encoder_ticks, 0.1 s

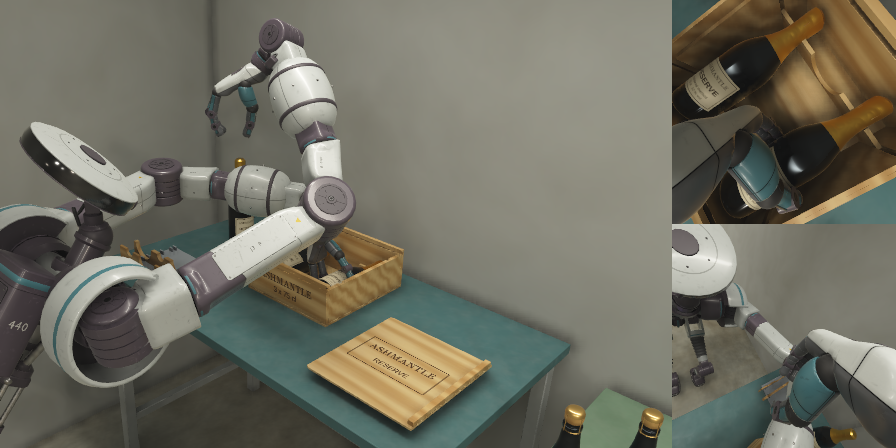R joints 141 15 -50 77 128 -108 -37, 596 58 526, 0 1 -100, -56 83 0, 47, tips 21 25 153, 30 92 155, 6 91 154. L joints 131 19 -95 79 99 -79 150, 844 -103 68, 2 -71 -70, 0 -70 71, 88, tips 22 -8 153, 30 -116 155, 6 -116 155. Torso joints 279. Base. Camera -406 -1176 930, 69 61 -38, 67 -74 4
3656,2216,1479,2929,3508,821,1632,47,21,25,153,30,92,155,6,91,154,3542,2266,963,2945,3173,1144,3753,88,22,-8,153,30,-116,155,6,-116,155,279,0,0,2048

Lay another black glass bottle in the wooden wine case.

3656,2216,1479,2928,3508,821,1632,46,22,25,153,30,92,155,6,91,154,3543,2268,963,2946,3174,1143,3752,92,22,-3,153,30,-115,154,6,-115,155,279,0,0,2048
